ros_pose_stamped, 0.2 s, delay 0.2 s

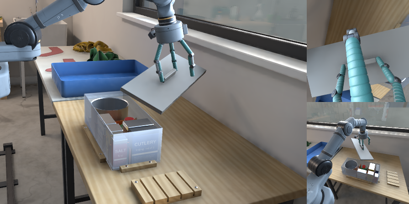R 746 -125 228, 24 -5 -97, -40 -92 -5, 116. Base. Camera 166 -1205 554, 39 86 -34, 92 -39 5
pose: {position: {x: 0.7460, y: -0.1247, z: 0.2284}, orientation: {x: -0.971, y: 0.204, z: -0.125, w: 0.001}}
gripper: {position: 0.1163}
base: {forward: 0.0000, left: 0.0000, turn_left: 0.000}

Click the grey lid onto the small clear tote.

pose: {position: {x: 0.6827, y: -0.1315, z: 0.2317}, orientation: {x: -0.892, y: 0.450, z: -0.034, w: -0.003}}
gripper: {position: 0.1075}
base: {forward: 0.0000, left: -0.0002, turn_left: 0.000}
